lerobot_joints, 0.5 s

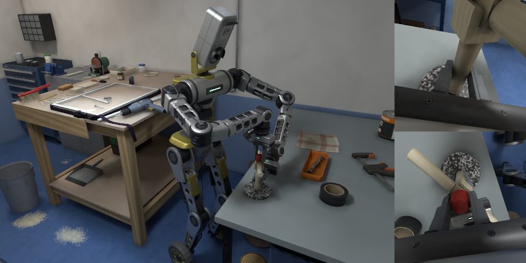R joints 76 20 -81 98 -103 96 163, 416 -32 189, 0 -1 -100, -100 -6 0, 31. L joints 69 29 -122 86 -136 -24 20, 416 -35 69, 15 -93 -32, -99 -16 1, 25. Torso joints 446. Base. Camera 1055 -994 845, -67 62 -42, 69 73 -3
{"right_j1.pos": 75.8, "right_j2.pos": 19.9, "right_j3.pos": -80.8, "right_j4.pos": 97.9, "right_j5.pos": -102.8, "right_j6.pos": 96.2, "right_j7.pos": 162.9, "right_grip.pos": 28, "left_j1.pos": 68.8, "left_j2.pos": 29.2, "left_j3.pos": -121.7, "left_j4.pos": 86.1, "left_j5.pos": -136.2, "left_j6.pos": -24.1, "left_j7.pos": 20.0, "left_grip.pos": 23, "t1.pos": 445.6, "forward.pos": 0.0, "left.pos": 0.0, "turn_left.pos": 0.0}

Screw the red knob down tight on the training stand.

{"right_j1.pos": 78.3, "right_j2.pos": 20.2, "right_j3.pos": -83.7, "right_j4.pos": 98.1, "right_j5.pos": -100.8, "right_j6.pos": 93.8, "right_j7.pos": 111.8, "right_grip.pos": 38, "left_j1.pos": 68.9, "left_j2.pos": 29.2, "left_j3.pos": -121.7, "left_j4.pos": 86.2, "left_j5.pos": -136.2, "left_j6.pos": -24.1, "left_j7.pos": 20.1, "left_grip.pos": 0, "t1.pos": 445.7, "forward.pos": 0.0, "left.pos": -0.1, "turn_left.pos": 0.0}
